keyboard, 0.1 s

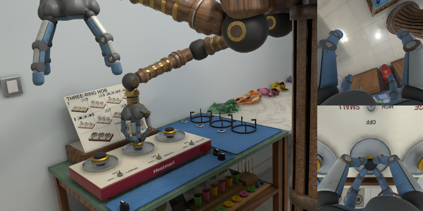R -154 531 1446, 0 100 0, -100 0 9, 30, tips 0 -25 178, 25 0 178, 0 25 178, -25 0 178. L -191 81 717, 0 100 0, 51 0 86, 195, tips 0 110 179, 110 0 179, 0 -110 179, -110 0 179. Base. Camera 661, -2 25 97, 100 10 0

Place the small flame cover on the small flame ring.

R> r2 x15 thumb 0 -3 2 index 6 -1 2 middle 0 7 3 ring -6 0 2
